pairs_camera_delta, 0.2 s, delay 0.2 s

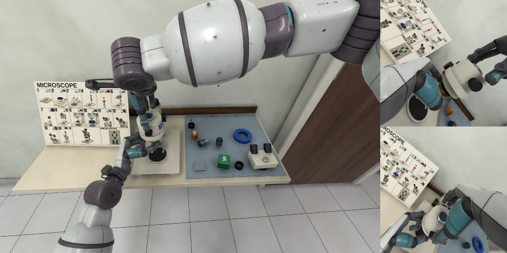R -149 -42 574, 1 73 68, -10 -68 73, 99, tips 22 -2 154, 34 117 155, 9 118 155. L -151 51 658, 82 -35 45, 56 57 -60, 25, tips 21 -26 153, 22 -87 155, 9 -56 79. Base. Head -3 43. Camera 1351, 0 -73 -68

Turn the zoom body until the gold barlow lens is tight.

R: position x=+1 y=+1 z=+2 rotation rx=-0.6 ry=-29.0 rz=-26.2 grip=-1 thumb thumb_x=+0 thumb_y=+0 thumb_z=+0 index index_x=+0 index_y=+0 index_z=+0 middle middle_x=+0 middle_y=+0 middle_z=+0 | L: position x=+0 y=+0 z=+0 grip=-15 thumb thumb_x=+2 thumb_y=-19 thumb_z=-4 index index_x=+2 index_y=+20 index_z=-5 middle middle_x=+0 middle_y=+1 middle_z=+1 | base forward=+0 left=+0 turn_left=+0.0
